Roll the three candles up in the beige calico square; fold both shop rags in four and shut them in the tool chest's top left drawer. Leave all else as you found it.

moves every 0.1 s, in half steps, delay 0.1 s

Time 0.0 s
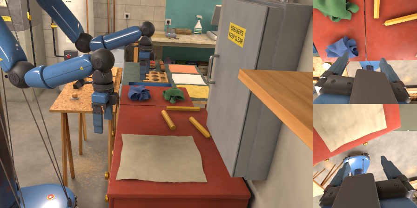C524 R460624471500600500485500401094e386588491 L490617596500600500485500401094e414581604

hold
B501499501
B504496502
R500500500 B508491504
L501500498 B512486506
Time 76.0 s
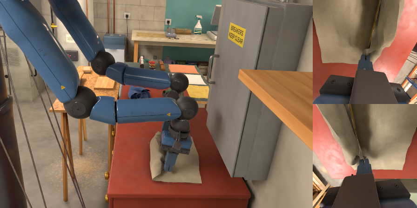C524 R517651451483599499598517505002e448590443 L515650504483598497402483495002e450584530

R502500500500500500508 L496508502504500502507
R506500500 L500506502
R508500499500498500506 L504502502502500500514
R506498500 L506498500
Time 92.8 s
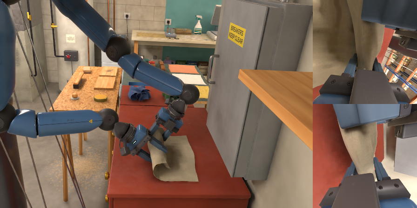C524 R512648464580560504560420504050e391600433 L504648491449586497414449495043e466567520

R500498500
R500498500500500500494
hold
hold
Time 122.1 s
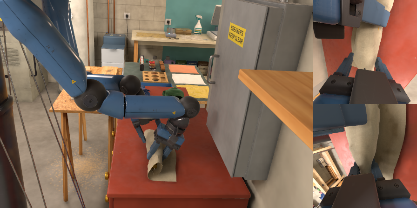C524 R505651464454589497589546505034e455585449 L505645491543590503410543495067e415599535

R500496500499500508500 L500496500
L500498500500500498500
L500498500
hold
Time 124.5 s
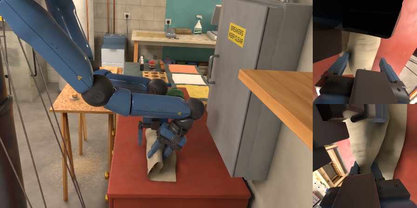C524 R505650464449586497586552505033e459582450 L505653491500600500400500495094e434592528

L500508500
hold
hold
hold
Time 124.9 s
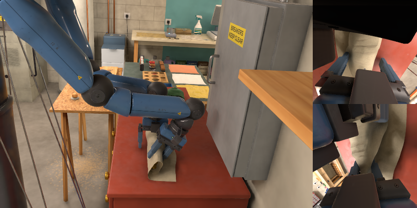C524 R505651464449586497586552505033e459582450 L505655491500600500400500495094e434592528

hold
hold
L498500500500500500497
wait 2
L500500500500500500497
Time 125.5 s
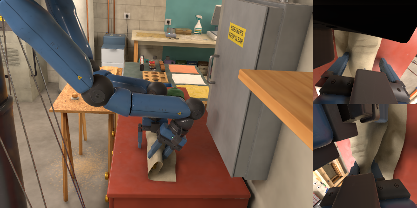C524 R505651464449586497586552505033e459582450 L505655491500600500400500495091e434592528

L500500500500500500497
L500500500500500500497
L500500500500500500497
L500498500500500500497
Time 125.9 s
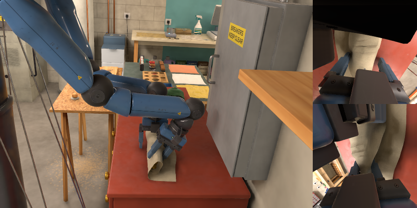C524 R505651464449586497586552505033e459582450 L505655491500600500400500495086e434592528

L500498500500500500497
L498500500500500500497
L498500500500500500497
L500500500500500500497
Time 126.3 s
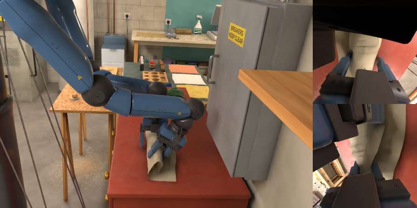C524 R505651464449586497586552505033e459582450 L505655491500600500400500495079e434592528

L500500500500500500497
L500500500500500500497
L498500500500500500497
L498500500500500500497
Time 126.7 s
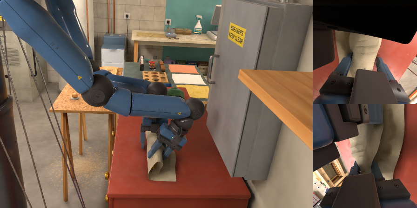C524 R505651464449586497586552505033e459582450 L505655491500600500400500495073e434592528

L498500500500500500497
L500498500500500500497
L500498500500500500497
L500500500500500500497
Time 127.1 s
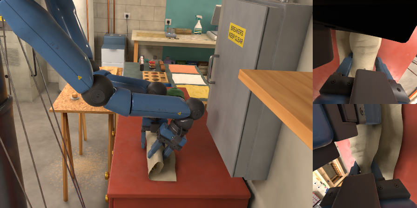C524 R505650464449586497586552505033e459582450 L505655491500600500400500495069e434592528

L498500500500500500497
hold
hold
L500500500500500500497
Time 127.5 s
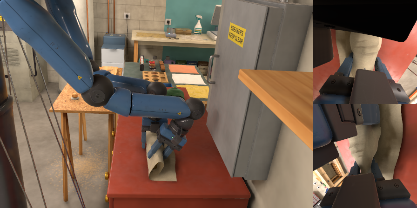C524 R505651464449586497586552505033e459582450 L505655491500600500400500495064e434592528

hold
L500500500500500500497
hold
L500500500500500500497
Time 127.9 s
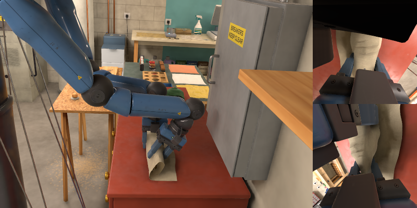C524 R505650464449586497586552505033e459582450 L505655491500600500400500495059e434592528

hold
L498500500500500500497
hold
hold
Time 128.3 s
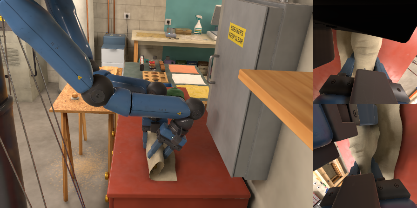C524 R505650464448586497586552505034e459582450 L505655491500600500400500494055e434592528

L500500500500500500497
hold
L498500500500500500497
hold
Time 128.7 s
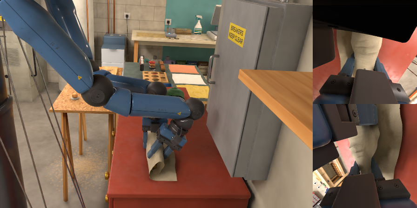C524 R505651464448586497585552505034e459582450 L505655491500600500400500494054e434592528

L498502500500502500497
hold
hold
hold
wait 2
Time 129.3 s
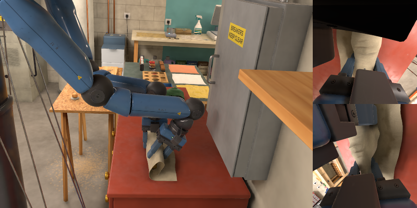C524 R505651464448586497585552505034e459582450 L505655491501600500400501494053e434592528

L500500500500500502497
hold
L498502500500502500497
L498502500
hold
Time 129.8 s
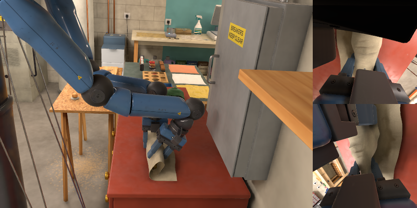C524 R505651464448586497585552505034e459582450 L505655491500600500400500494053e434592528

hold
hold
R502498500500500498503
R502498500500500494511
R504498500501500492500
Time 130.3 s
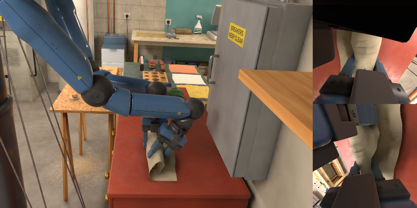C524 R506650464450587497586550505034e458583450 L505655491500600500400500494053e434592528

R504498500501500490519
R504498500501500488500 L500502500500500500497
R502498502501500488507
R502498500501502488500 L500500500500500500497
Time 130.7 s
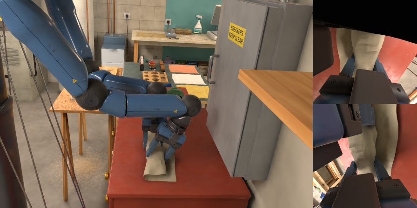C524 R506650464458591497590542505060e454586449 L504655491500600500400500494051e434592528

R504498500501502488509
R502502500501500484500 L500500500500502500497
R498506500500500480507 L500498500500502500497
R496508500500500478500 L500498500
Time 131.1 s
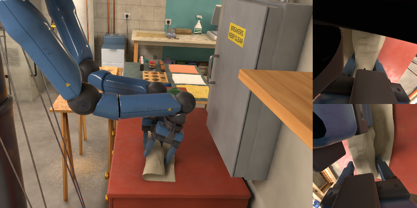C524 R507650464469595498595531505076e447590448 L505655491500600500400500495049e434592528

R496508500502500476504 L500500500500500500497
R496510500502500476500
R498512500500500476500
R500514500500500476500
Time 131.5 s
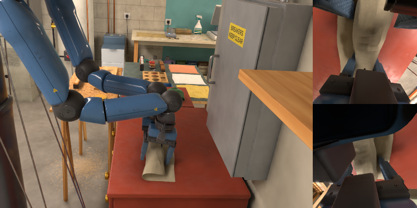C524 R506652464485599499599515505080e439594446 L504655491500600500400500495049e434592528

R500516500502500478497
R500512500501500484500
R500506500501500492500
hold
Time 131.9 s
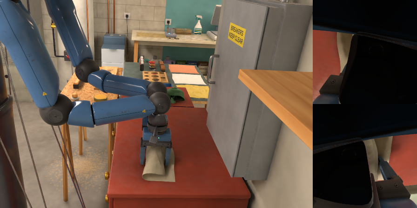C524 R506655464499600500600501505077e430597445 L504655491500600500400500495049e434592528

hold
hold
R500500500500500500497
hold
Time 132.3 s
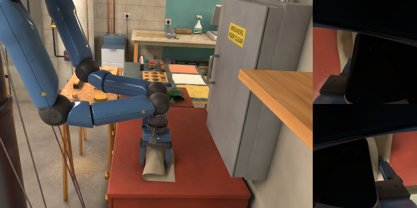C524 R506655464500600500600500505074e429598444 L505655491500600500400500495049e434592528

hold
hold
R500500500500500500497
hold
R500498500500500500496
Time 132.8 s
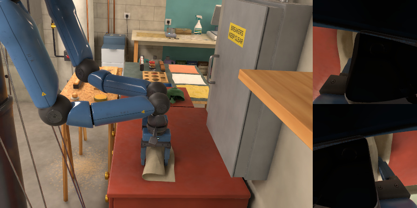C524 R506655464500600500600500505071e429598444 L505655491500600500400500495049e434592528

hold
R500500500500500500497
hold
R500500500500500500497
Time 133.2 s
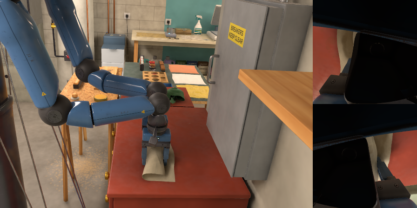C524 R506655464500600500600500505065e429598445 L505655491500600500400500495049e434592528

hold
hold
hold
R500498500500500500497
hold
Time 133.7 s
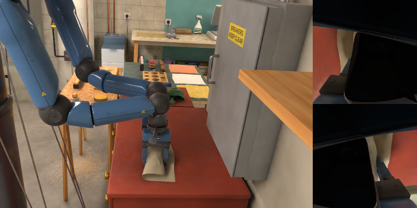C524 R506655464500600500600500505058e429598445 L505655491500600500400500495049e434592528

R500500500500500500497
hold
R500500500500500498497
hold
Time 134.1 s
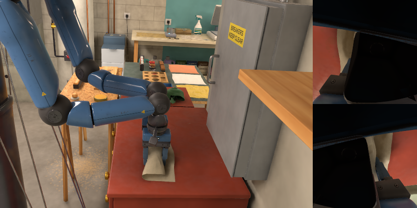C524 R506655464500600500600500505053e429598444 L505655491500600500400500495049e434592528

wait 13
L500500500500500500497
hold
hold
hold
hold
hold
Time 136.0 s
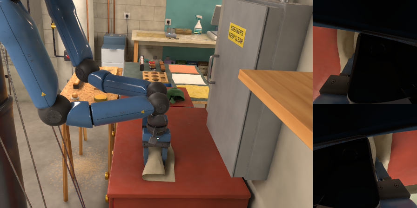C524 R506655464501600500600499505053e429598444 L505655491500600500400500495049e434592528

hold
hold
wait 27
R498500500500500500497
hold
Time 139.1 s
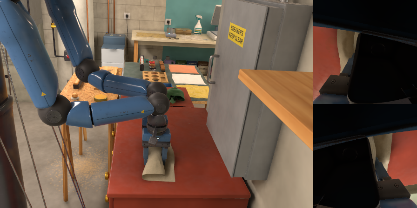C524 R506655464500600500600499505053e428598444 L505655491500600500400500495049e434592528

hold
R500498500500500500497
hold
hold
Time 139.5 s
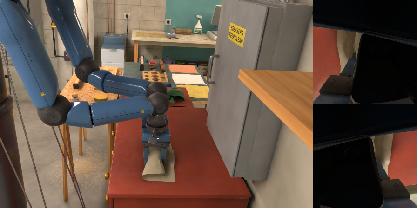C524 R506655464500600500600500505049e428598444 L505655491500600500400500495049e434592528

R500500500500500500497
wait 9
R500498500
hold
hold
R498498500500500500490 L500500500500500500490
R498498500500500500490 L500500500500500500490
R500500500500500500509 L500498500500500500509
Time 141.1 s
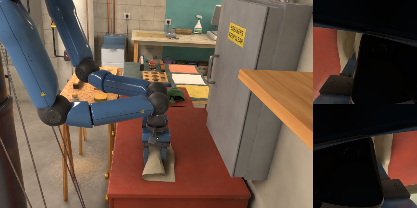C524 R506655464500600500600500505049e428598444 L505655491500600500400500495049e434592528

hold
L500500500
hold
R498498500500500500507 L498498500500500500507
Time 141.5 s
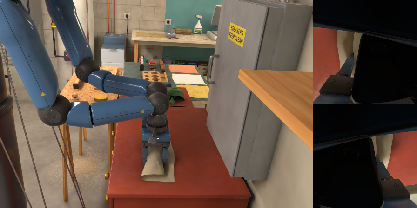C524 R506655464500600500600500505058e428598444 L505655491500600500400500495058e434592528

R498492500 L498492500
R500484500 L500486500
R500472498 L500472502
R500460498 L500460504
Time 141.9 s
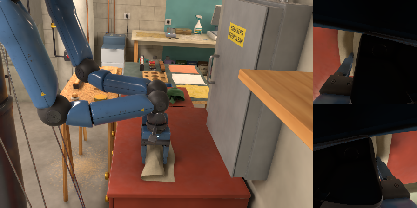C524 R506652464500600500600500505065e428598444 L505652491500600500400500495065e434592528

R502454496500498500500 L500454504
R504454496500496500500 L502454506500504500500
R505464494500490500500 L505464508500512500500
R509476491500482500497 L507476509500518500497
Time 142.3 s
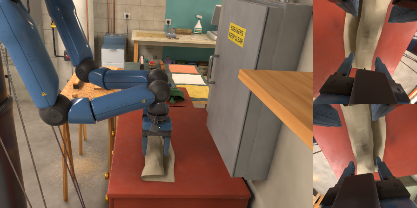C524 R507642463501600500600499509065e430597444 L505642493500600500400500499065e434592529

R511488487500474502500 L511488513500526500500
R513496485498468502500 L513494517500532500500
R515498485498466500500 L513498517500532500500
R515496487500468498500 L513498515500532500497
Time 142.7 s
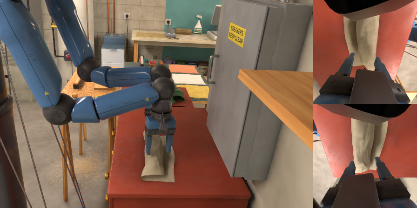C524 R509641460500600500596500528062e432597444 L508641496500600500402500518062e436592529

R513496487500468500500 L513498515500532500500
R513498485500468500496 L513496517500532500500
R513498485500468500500 L513496517500534500500
R515496485500466500500 L513498515500534500497
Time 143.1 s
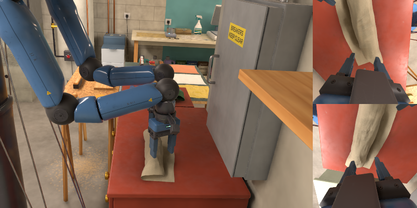C524 R513640457500600500584500554058e435596444 L511640500500600500411500545059e438591530

R515496487500466500500 L513498515500532500500
R513500487500468500496 L511498515500532500500
R513502487500468500500 L511500515500532500500
R513504489500468500500 L511504513500532500497
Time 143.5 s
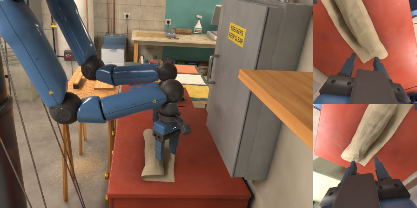C524 R516640454500600500568500574054e438595443 L514640503500600500425500566056e440590531

R511506491500468498500 L511508509500532500500
R511510491500468498500 L511510507500532500500
R509512491500468500500 L513510507500534498500
R511512493500466500496 L513512507500534498497
